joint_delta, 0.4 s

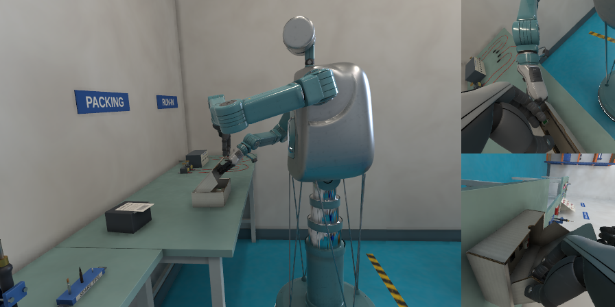R joints 27 43 -57 117 14 -33 -34, 466 -93 104, 80 0 -60, 2 100 2, 0, tips 14 34 124, 20 47 124, 4 48 125. L joints 79 22 -76 101 81 -79 -14, 416 15 214, 0 26 -97, -1 97 26, 24, tips 15 -27 124, 21 -66 125, 4 -65 125. Torso joints 341. Base. Camera 212 1194 421, 15 -97 -17, -99 -14 -6

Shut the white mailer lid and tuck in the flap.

R501500499497502503500500t502509498i500495498m500497498 L489504494508489509503501t500500500i500500500m499499501 B500500500
